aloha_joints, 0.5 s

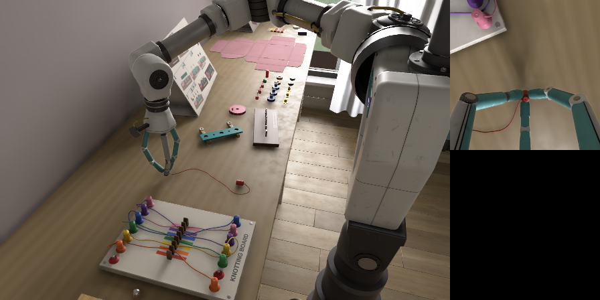R joints 100 38 -115 92 -85 69 -81, 536 -137 29, 0 0 -100, 69 -73 0, 8, tips 0 -9 199, 9 6 199, -10 6 199. Torso joints 334. Base. Camera 114 502 645, 28 -76 -59, -93 -36 1
[1.745, 0.664, -2.014, 1.612, -1.490, 1.204, -1.417, 0.05, 0.000, -0.009, 0.199, 0.009, 0.006, 0.199, -0.010, 0.006, 0.199, 0.334, 0.000, 0.000, 0.000]

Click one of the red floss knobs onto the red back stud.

[1.932, 0.788, -1.999, 1.857, -1.420, 1.319, -0.944, 0.04, 0.000, 0.006, 0.193, -0.011, -0.006, 0.190, 0.010, -0.006, 0.190, 0.334, 0.000, 0.000, 0.000]
